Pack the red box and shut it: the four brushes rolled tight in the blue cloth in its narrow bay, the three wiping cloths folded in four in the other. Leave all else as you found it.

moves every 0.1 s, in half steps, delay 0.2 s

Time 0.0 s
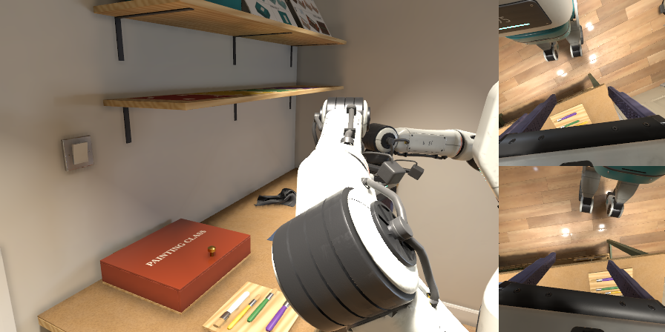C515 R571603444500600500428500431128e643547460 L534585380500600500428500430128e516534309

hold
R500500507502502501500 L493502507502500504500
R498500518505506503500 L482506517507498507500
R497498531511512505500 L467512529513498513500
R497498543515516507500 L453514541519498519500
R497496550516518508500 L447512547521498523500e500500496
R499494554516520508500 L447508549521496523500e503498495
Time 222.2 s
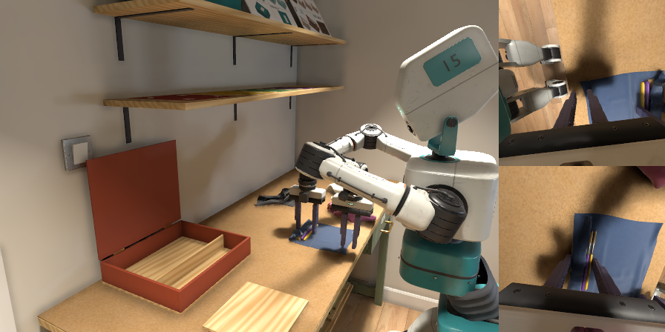C515 R554649569501600500587499450053e619562599 L584646531498600501413497550027e541556474

R502476501499500502500
R501472503
R501468503
R502470501499500502500
R502476501
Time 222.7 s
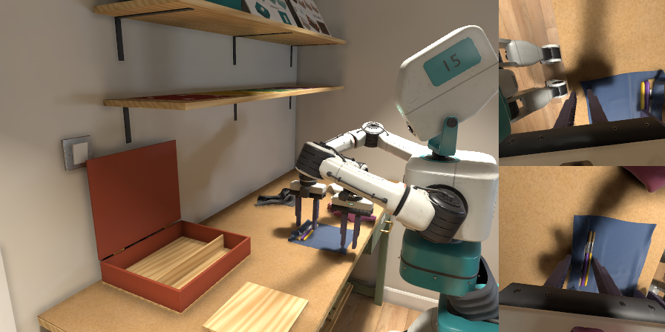C515 R554644570500600499587500450053e621560600 L584646531498600501413497550027e541556474

R501482503
hold
R500498500
hold
hold
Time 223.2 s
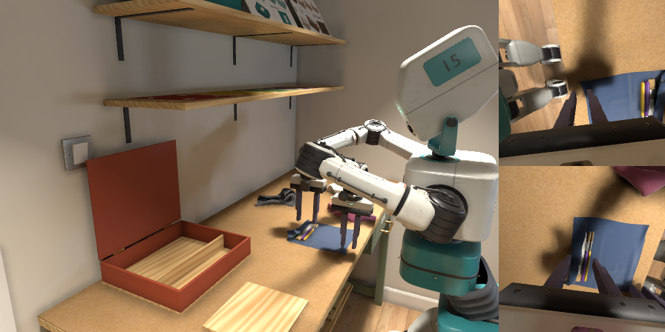C515 R554639570499600499587500450053e623558601 L584646531498600501413498550027e541556474

hold
R513500499500500500497
R528500501500500500494 L500502500
R542498501e531488518
R552496500500500500491e539486520 L499504502
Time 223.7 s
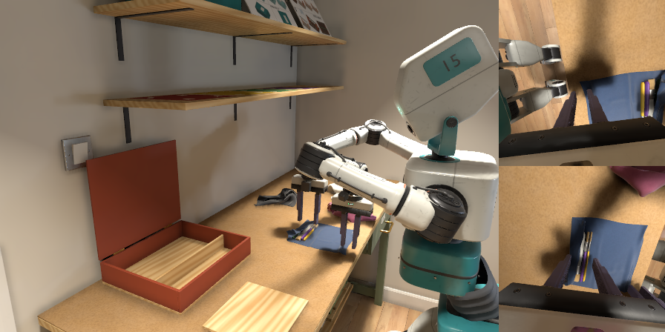C515 R556639570499600499587500450053e623557601 L584646531498600501413498550027e541556474

R558496499e543490522
R559498500498500499496e544492521 L500502500
R559498500 L500502500
R559498500499500497496 L500504500
R558504499
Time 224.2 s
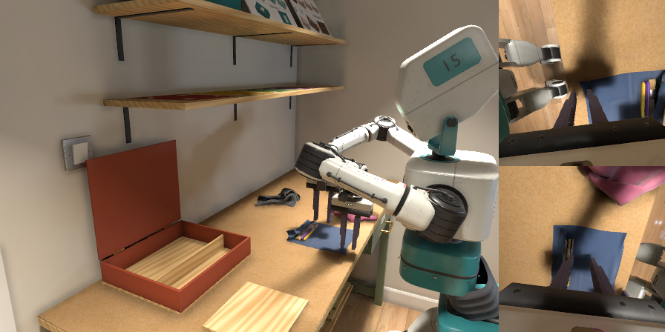C515 R571638570498600498587501450040e634555607 L584646531498600501413498550027e541556474

R557510500501500498497 L499502502502500501500
R557512500503500499500 L499502502
R558512499503500499496 L500502500
R558512499 L500504500
R555514499502500501500e541502510
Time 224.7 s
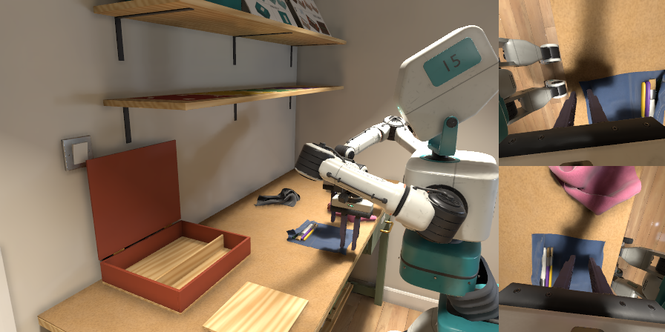C515 R586640570498600500587501450029e646555612 L584647531497600502413497550027e541556474

R552518497 L499502502
R544522495 L499502502
R528526497
R514526497501500498497 L500502500
R504516498
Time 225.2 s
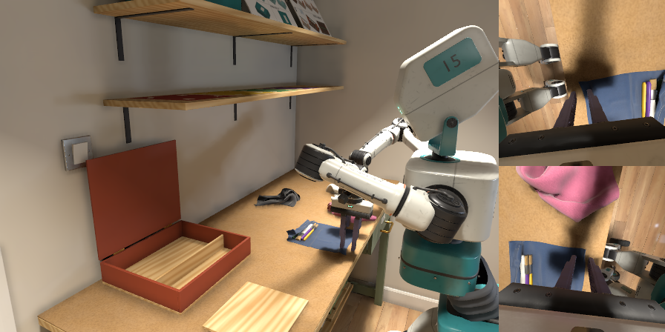C515 R600645569497600501587503450029e657557615 L584648531497600502413497550027e541557474

R501506498
hold
hold
hold
hold
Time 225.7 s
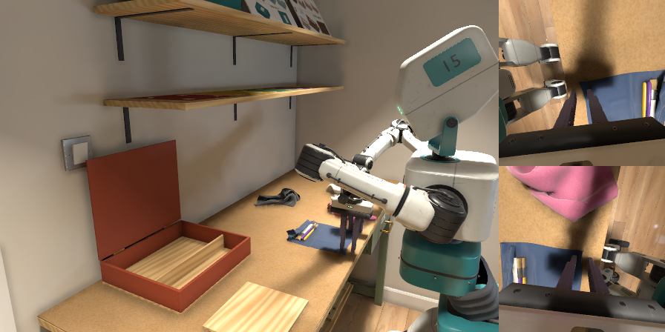C515 R601648568498600501587502450026e656559615 L584648531497600502413497550027e541557474

R494502498 L493502500
R489504498 L486504500
R491508499 L488508500498500499500
R496510500 L496510500
L497508501
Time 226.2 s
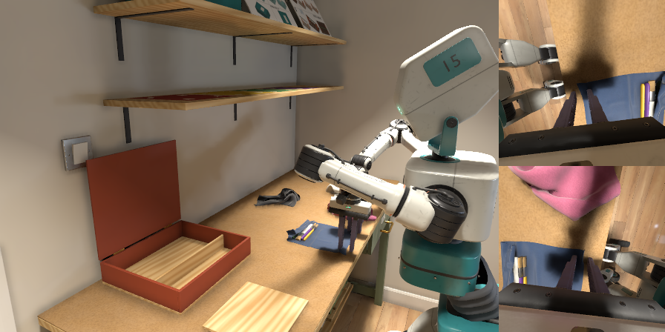C515 R600649568498600501587502450026e655559615 L582649532497600502413497550027e541557474

hold
L500500500
hold
R500500500
R500502500 L500502500
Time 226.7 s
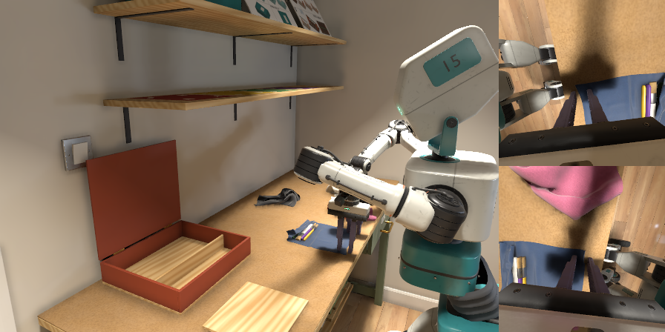C515 R599650568498600501587502450026e654559615 L581650532498600501413497550027e540559474

L500506500
R500502500 L500506500
R500502500 L500506500
R500504500
hold
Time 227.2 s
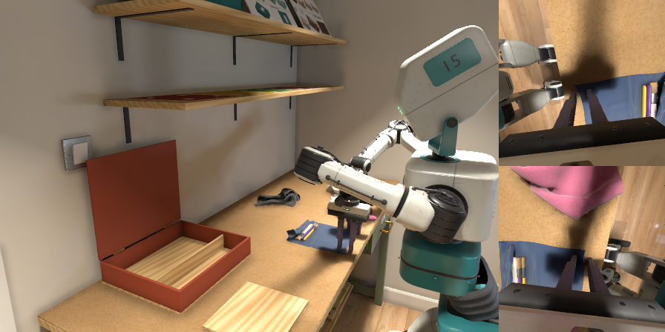C515 R599650568498600501587502450026e654559615 L581650532497600501413497550027e540559474

hold
hold
hold
R499504502500500500495 L498506499500500500495
R496504502 L497506501
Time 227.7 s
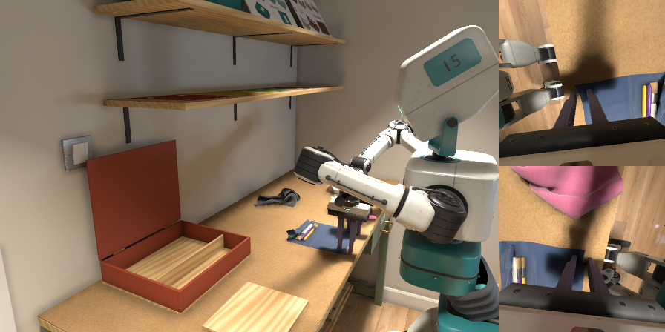C515 R599650568498600501587503450026e654560615 L581650532497600501413497550026e540559474

R496504502500502500490 L496506502500500500489
R493504503 L493506503
R493504503500500500490 L493506503498500499495
R495504504 L493506503
R495504504498500499497 L493506503500500500497
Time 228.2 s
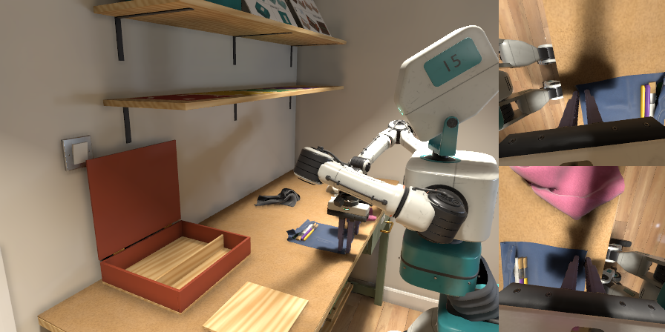C515 R598650568497600502586503450011e653560615 L581650532497600502413497550011e540559474

R494504506 L493506503
R495506504500500500495 L493506503
R495504504 L493506503
R496504502 L494506501
hold
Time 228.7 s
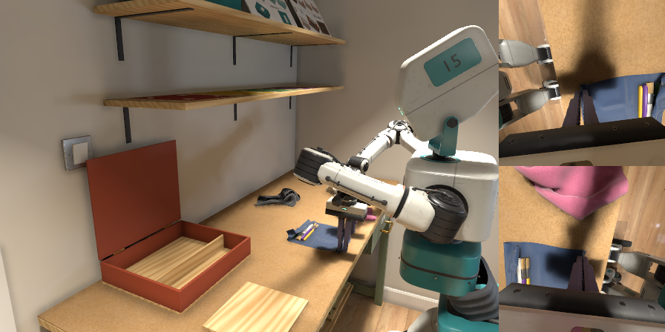C515 R597650569498600501586503450002e653560615 L580650533498600501413497550007e540559474

hold
L497506501
hold
R499504502
hold
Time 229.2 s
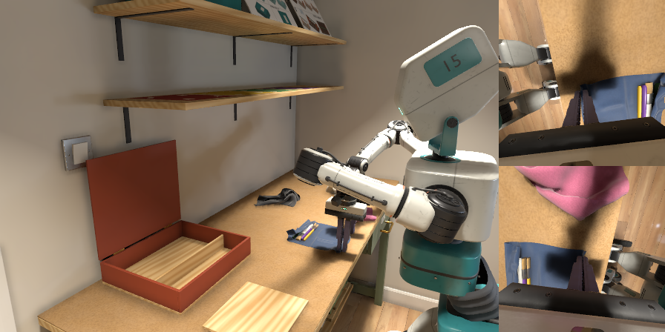C515 R597650569498600501586503450002e653560615 L579650533498600501413497550007e540559474

hold
R497498501498500499500 L496500500501500498500
R494490501496500500500 L494492498500500496500
R494478501493500500500 L493478500502500494495
R494470501 L492468502502500494500
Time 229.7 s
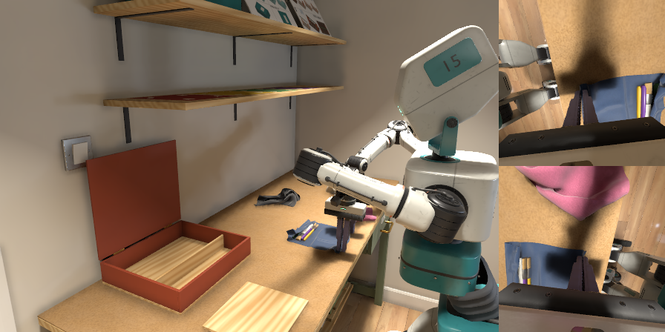C515 R596650569498600500587502450002e653560615 L579650533499600502413498550006e540560473

R492470502497500501500 L492466505
R491470504498500499500 L491466504
R491470506 L492466505
R491470504 L492468505
R493476503 L492474505
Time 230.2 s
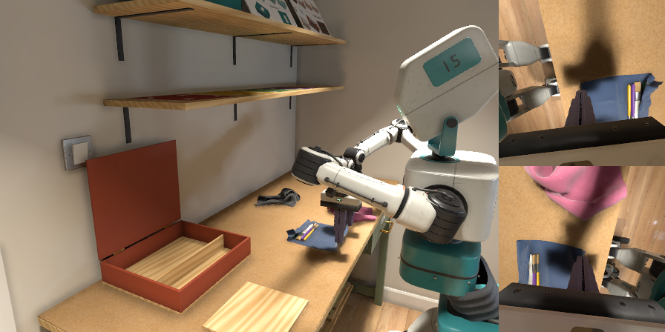C515 R594642570498600497586500450002e656558615 L576641534502600503413500550001e538558469

R495484504 L495480504
R496492502 L496490502
hold
hold
hold
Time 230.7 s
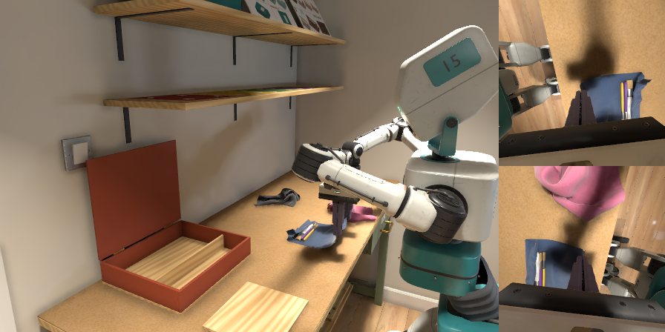C515 R593637571498600497587500450002e656557614 L575636535502600502413500550001e538555468

hold
R496492502 L496492502e502490497
R492482505 L491482506
R486472508e496486495 L485470509
R481466512e495480492 L481462512502500501500
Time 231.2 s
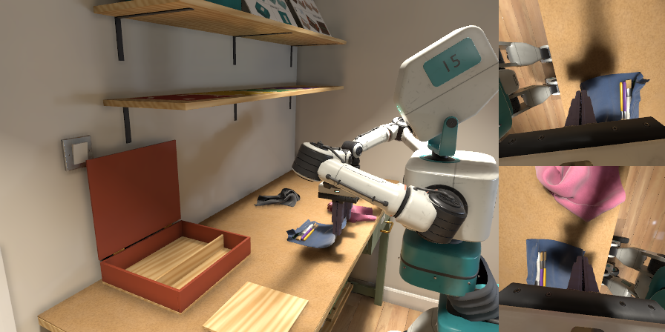C515 R592636571498600497587500450002e656556614 L574635535502600503413500550001e539555468

R480464513 L478460512
R478464512 L477462514
R474468514 L472464518
R470472517 L469468518
R470474517 L467472519
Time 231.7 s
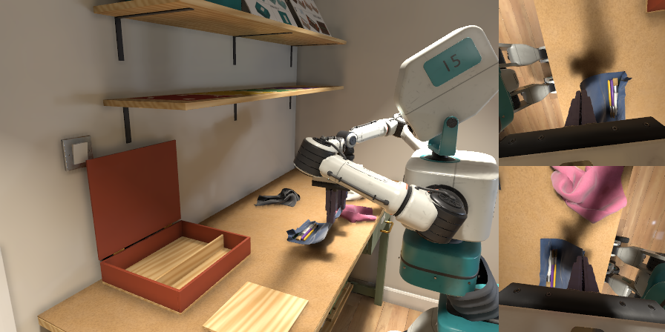C515 R587626574498600497587500450002e654553613 L569625539502600503413500550001e540552467

R470474517 L467472519
R467478519502500501500 L466476521
R464482520 L463480521e506496509
R463486521 L460484522e506496509
R464486522 L460486522e505500510
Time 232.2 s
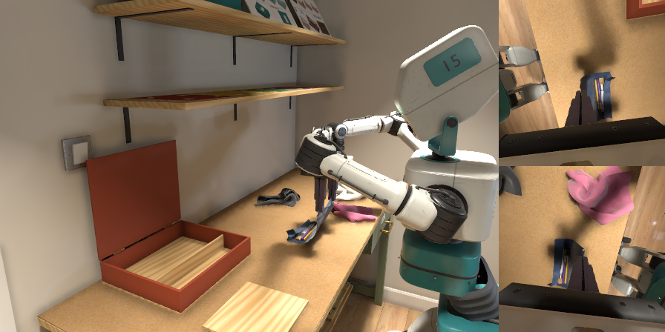C515 R578620579498600497587500450002e650551611 L559617544502600503413500550001e541551468

R463488521501500503500 L459490524502500501500e506502513
R463492521502500504500 L459492524502500504500
R468496517504500505500 L466492521504500505500
R477496514504500505500e492494495 L477496514504500505500
R489498507e499494497 L486498508
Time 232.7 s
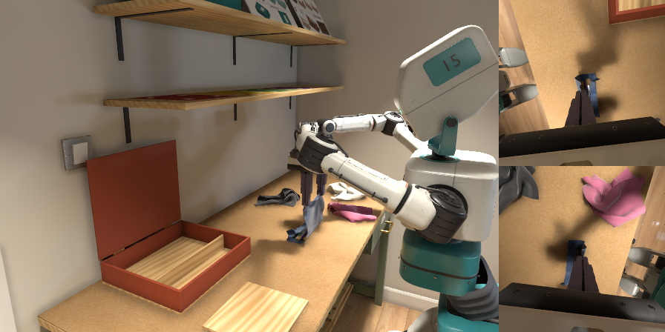C515 R569617585497600498587501450002e643550609 L548614550501600504413498550001e542551472

R496498502e501498498
Re503500499
hold
hold
hold
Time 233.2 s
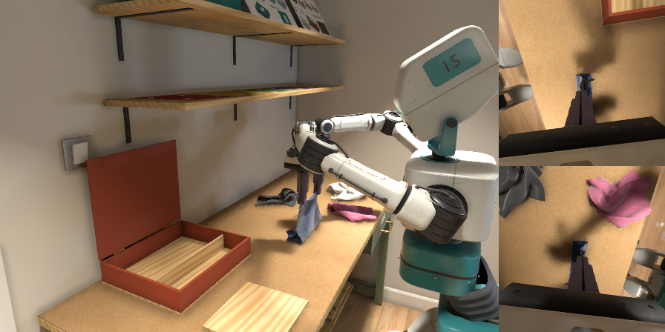C515 R566616587495600499586504450002e642549608 L546614552499600505413496550001e543551473

hold
hold
hold
hold
hold
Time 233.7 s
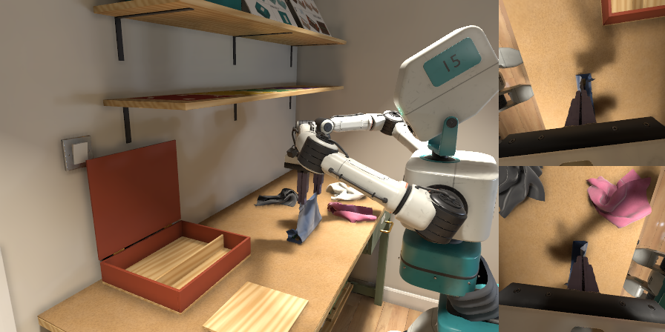C515 R566616586495600499586504450002e642549608 L546614552499600505413496550001e543551473

R500496500 L500496500
R498492499 L500492500
R498486499 L500486500
R497482501 L499482502
R499482502499500502500 L499482502
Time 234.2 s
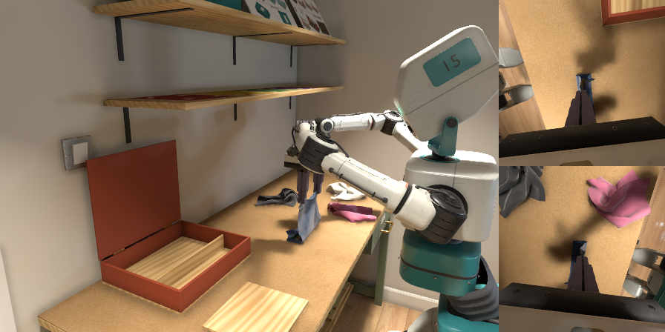C515 R566615586495600499586504450002e642549607 L546612552499600505413496550001e543551473

R499482502 L500482500497500501500
R499480502 L500480500
R497482501 L501482503
R498486499 L499486502
R500490500 L500490500
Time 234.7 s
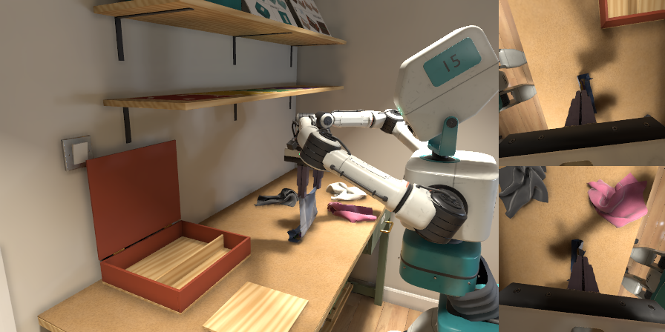C515 R566610587495600499586504450002e642548607 L546607552499600504413497550001e545549474

L500494500
hold
hold
hold
hold
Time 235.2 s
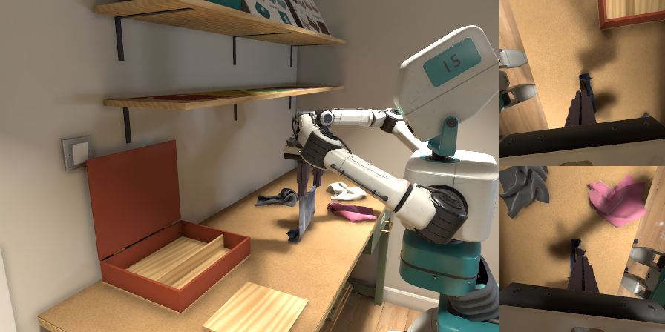C515 R566608587495600499586504450002e642547607 L546605552499600504413497550001e545548475

hold
hold
hold
hold
hold
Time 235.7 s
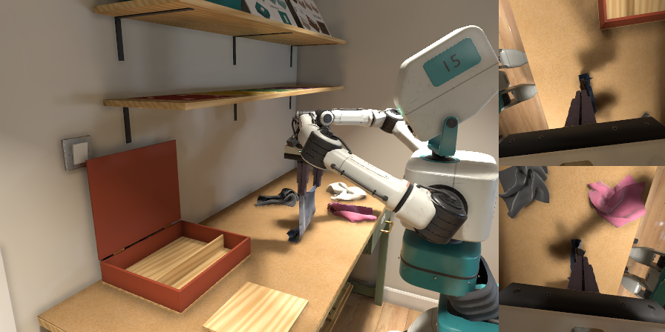C515 R566608587495600499586504450002e642547607 L546605552499600504413497550001e545548475

hold
hold
hold
hold
hold
